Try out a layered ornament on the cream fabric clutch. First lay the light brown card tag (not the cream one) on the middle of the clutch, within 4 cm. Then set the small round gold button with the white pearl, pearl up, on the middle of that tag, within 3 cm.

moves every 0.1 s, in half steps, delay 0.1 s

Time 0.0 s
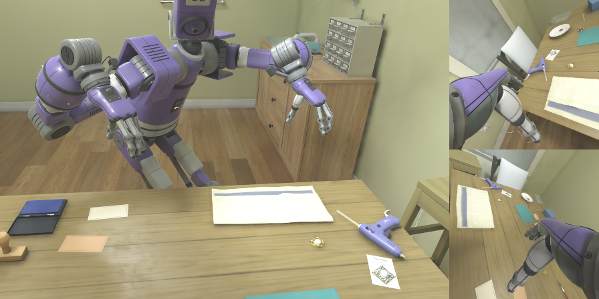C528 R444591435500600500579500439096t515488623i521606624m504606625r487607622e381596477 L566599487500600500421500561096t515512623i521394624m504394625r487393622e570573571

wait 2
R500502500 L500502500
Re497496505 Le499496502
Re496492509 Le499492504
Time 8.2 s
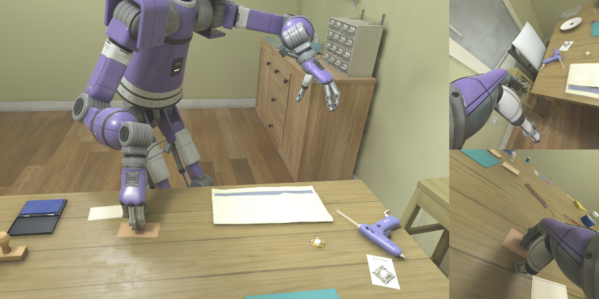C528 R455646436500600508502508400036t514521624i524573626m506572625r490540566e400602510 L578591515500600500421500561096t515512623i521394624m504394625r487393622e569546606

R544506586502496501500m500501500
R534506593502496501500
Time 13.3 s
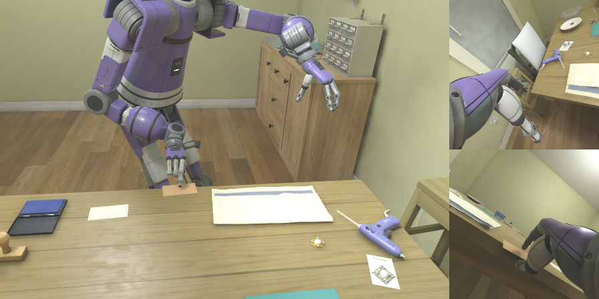C528 R471648476509570429508428431020t515522624i516571625m506544574r490540566e396602540 L578591515500600500421500561096t515512623i521394624m504394625r487393622e569546606

R501498496484500498500
R502490494488500499500
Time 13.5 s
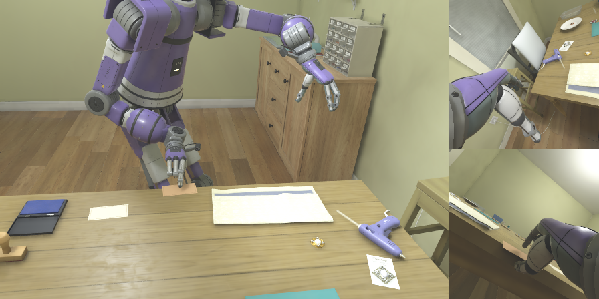C528 R471648476509566426508425434021t515522624i515572625m506544574r490540566e397603539 L578591515500600500421500561096t515512623i521394624m504394625r487393622e569546606

R500482494
R499476496498500499500
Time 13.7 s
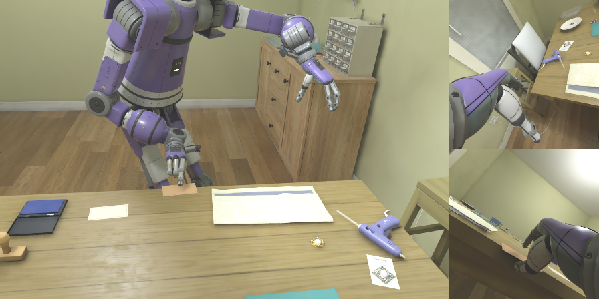C528 R471645475509564424508424436022t515521624i515573625m506544574r490540566e397603539 L578591515500600500421500561096t515512623i521394624m504394625r487393622e569546606

R499474498
R500482500
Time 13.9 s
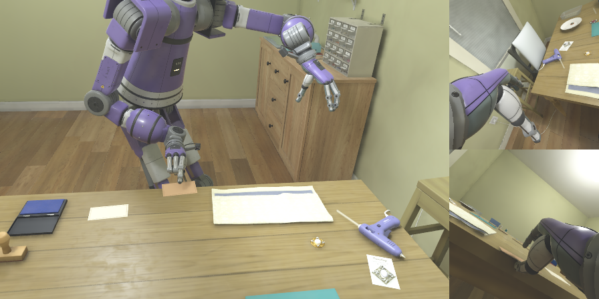C528 R471643475509564424508423436022t515521624i515573625m506544574r490540566e396602539 L578591515500600500421500561096t515512623i521394624m504394625r487393622e569546606

hold
hold
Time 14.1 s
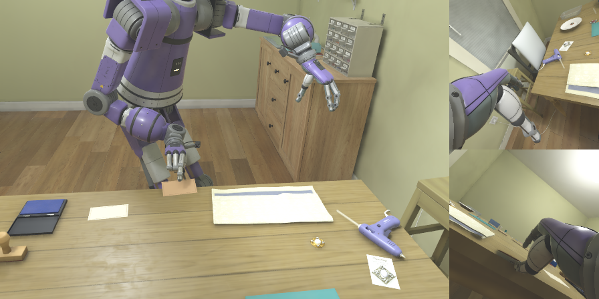C528 R471642475509564424508423436022t515521624i515573625m506544574r490540566e396602539 L578591515500600500421500561096t515512623i521394624m504394625r487393622e569546606

hold
Rt500506500i500495500
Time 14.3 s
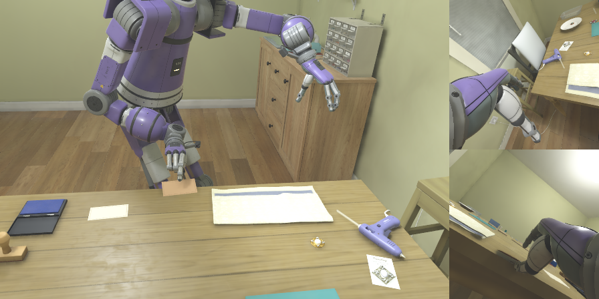C528 R471642475509564424508423436022t515522624i515573625m506544574r490540566e396602539 L578591515500600500421500561096t515512623i521394624m504394625r487393622e569546606

hold
Ri500495500
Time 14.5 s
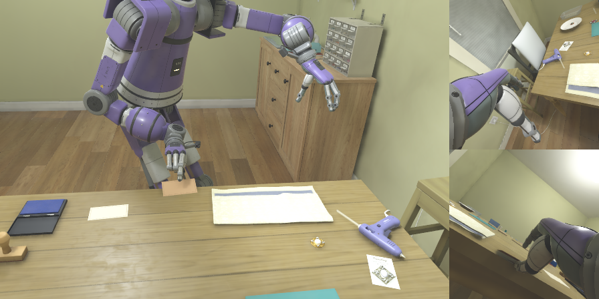C528 R471642475509564424508423436015t515526624i515569625m506544574r490540566e396602539 L578591515500600500421500561096t515512623i521394624m504394625r487393622e569546606

Rt500505500i500495500
Rt500504500i500495500
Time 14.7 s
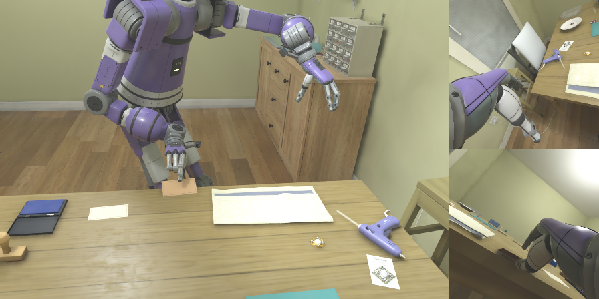C528 R471642475509564424508423436013t515528624i515567625m506544574r490540566e396602539 L578591515500600500421500561096t515512623i521394624m504394625r487393622e569546606

Rt500504500i500495500
Rt500504500i500495500
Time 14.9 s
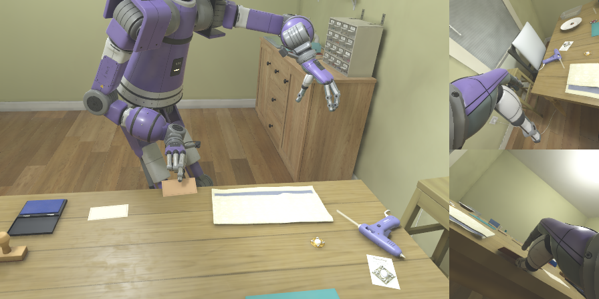C528 R471642475509564424508423436008t515530624i515564626m506544574r490540566e396602539 L578591515500600500421500561096t515512623i521394624m504394625r487393622e569546606

Rt500504500i501495500
Rt500504500i501495500
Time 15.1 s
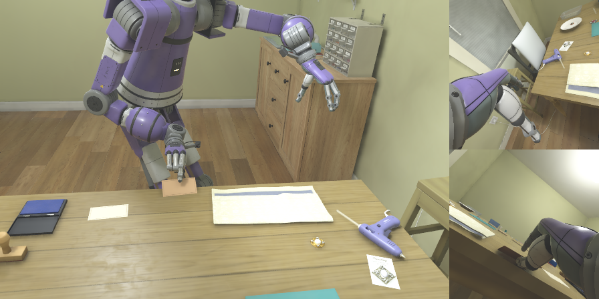C528 R471642475509564424508423436005t515533624i516561626m506544574r490540566e396602539 L578591515500600500421500561096t515512623i521394624m504394625r487393622e569546606

Rt500505500i501494500
Rt499505500i500495500
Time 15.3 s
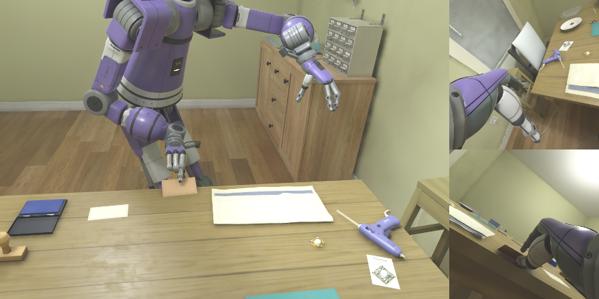C528 R471642475509564424508423436000t515536625i516557626m506544574r490540566e396602539 L578591515500600500421500561096t515512623i521394624m504394625r487393622e569546606

Rt499505500i500494500
Rt500505500i501494500
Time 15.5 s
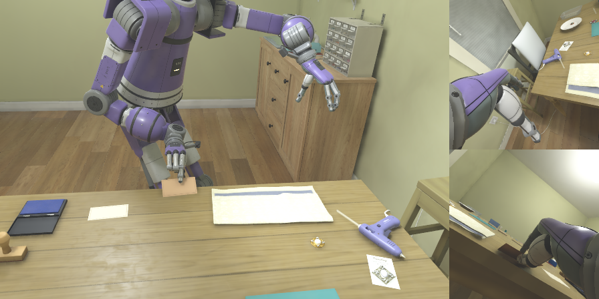C528 R471642475509564424508423436000t515538625i516555626m506544574r490540566e396602539 L578591515500600500421500561096t515512623i521394624m504394625r487393622e569546606

Rt500505500i501494499
R501492496t500506500i501493498
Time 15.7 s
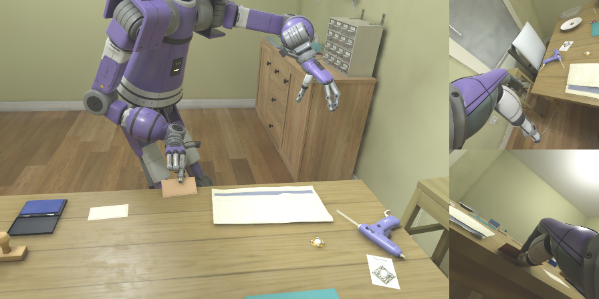C528 R471642475509564424508423436000t515539625i517553626m506544574r490540566e396602539 L578591515500600500421500561096t515512623i521394624m504394625r487393622e569546606

R501478488t500507499
R503466482t501505498i501496499
